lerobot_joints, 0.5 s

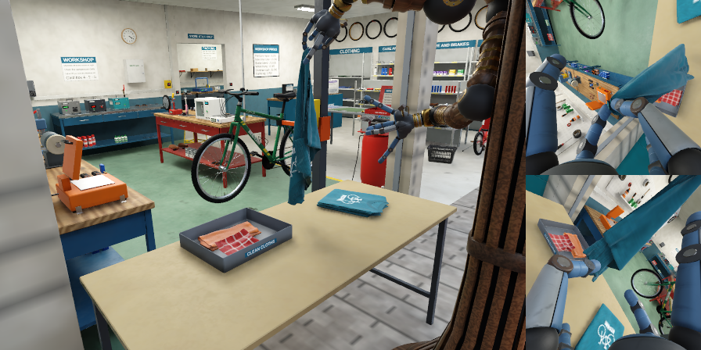R joints 76 -56 -29 135 52 -85 -6, 497 -83 508, 84 49 -26, 50 -86 0, 70, tips 0 -45 179, 144 0 159, 0 44 179, -146 0 157. L joints 32 104 -84 117 59 -89 131, 748 47 862, 71 6 -71, -49 -69 -54, 0, tips 0 7 178, 115 0 177, 4 -13 179, -115 0 177. Torso joints 774. Base. Camera -354 1295 789, 72 -63 -29, -66 -75 -3
{"right_j1.pos": 76.5, "right_j2.pos": -56.2, "right_j3.pos": -28.9, "right_j4.pos": 134.6, "right_j5.pos": 51.9, "right_j6.pos": -84.6, "right_j7.pos": -6.5, "right_grip.pos": 36, "right_thumb_x.pos": 0.0, "right_thumb_y.pos": -44.9, "right_thumb_z.pos": 178.7, "right_index_x.pos": 144.1, "right_index_y.pos": 0.0, "right_index_z.pos": 159.3, "right_middle_x.pos": 0.4, "right_middle_y.pos": 44.4, "right_middle_z.pos": 178.8, "right_ring_x.pos": -145.8, "right_ring_y.pos": 0.0, "right_ring_z.pos": 157.3, "left_j1.pos": 32.2, "left_j2.pos": 103.6, "left_j3.pos": -84.2, "left_j4.pos": 117.0, "left_j5.pos": 59.4, "left_j6.pos": -89.2, "left_j7.pos": 131.0, "left_grip.pos": 0, "left_thumb_x.pos": 0.0, "left_thumb_y.pos": 6.9, "left_thumb_z.pos": 177.7, "left_index_x.pos": 115.0, "left_index_y.pos": 0.0, "left_index_z.pos": 177.2, "left_middle_x.pos": 4.2, "left_middle_y.pos": -13.2, "left_middle_z.pos": 179.4, "left_ring_x.pos": -115.5, "left_ring_y.pos": 0.3, "left_ring_z.pos": 176.6, "t1.pos": 773.6, "forward.pos": 0.0, "left.pos": 0.0, "turn_left.pos": 0.0}

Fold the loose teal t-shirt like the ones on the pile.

{"right_j1.pos": 76.6, "right_j2.pos": -55.9, "right_j3.pos": -28.9, "right_j4.pos": 134.5, "right_j5.pos": 52.0, "right_j6.pos": -84.7, "right_j7.pos": -6.3, "right_grip.pos": 36, "right_thumb_x.pos": 0.0, "right_thumb_y.pos": -45.1, "right_thumb_z.pos": 178.7, "right_index_x.pos": 146.7, "right_index_y.pos": 0.0, "right_index_z.pos": 157.5, "right_middle_x.pos": 0.4, "right_middle_y.pos": 44.8, "right_middle_z.pos": 178.9, "right_ring_x.pos": -145.6, "right_ring_y.pos": 0.0, "right_ring_z.pos": 157.5, "left_j1.pos": 32.0, "left_j2.pos": 103.7, "left_j3.pos": -84.1, "left_j4.pos": 116.9, "left_j5.pos": 59.5, "left_j6.pos": -89.4, "left_j7.pos": 131.1, "left_grip.pos": 0, "left_thumb_x.pos": 0.0, "left_thumb_y.pos": -21.0, "left_thumb_z.pos": 156.6, "left_index_x.pos": 115.1, "left_index_y.pos": 0.0, "left_index_z.pos": 177.1, "left_middle_x.pos": 0.2, "left_middle_y.pos": 29.1, "left_middle_z.pos": 145.1, "left_ring_x.pos": -115.1, "left_ring_y.pos": 0.3, "left_ring_z.pos": 176.8, "t1.pos": 773.6, "forward.pos": 0.0, "left.pos": 0.0, "turn_left.pos": 0.0}
